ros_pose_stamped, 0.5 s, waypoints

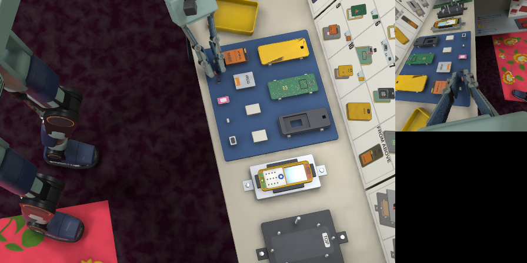R 520 141 854, 42 -57 -71, -80 -60 1, 16. Camera 654 -508 2194, -10 34 -94, 98 18 -4
pose: {position: {x: 0.5201, y: 0.1406, z: 0.8541}, orientation: {x: 0.827, y: -0.412, z: 0.341, w: 0.174}}
gripper: {position: 0.0157}

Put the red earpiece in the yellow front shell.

pose: {position: {x: 0.5204, y: 0.1403, z: 0.8469}, orientation: {x: 0.828, y: -0.409, z: 0.342, w: 0.173}}
gripper: {position: 0.0066}
